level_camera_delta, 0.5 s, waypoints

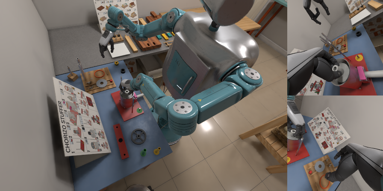R -169 578 687, 0 100 0, -64 0 -77, 36, tips 15 12 124, 15 81 126, 6 44 74. L -32 695 482, -2 100 0, 85 2 -53, 15, tips 15 -33 124, 22 -61 125, 4 -63 125. Base. Camera 840, 8 83 55, 99 -10 0

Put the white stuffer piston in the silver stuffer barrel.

R500500500500500500535t500477499i500525499m500500500 L500500500500500500486t501483494i499511496m501507497 B500500500
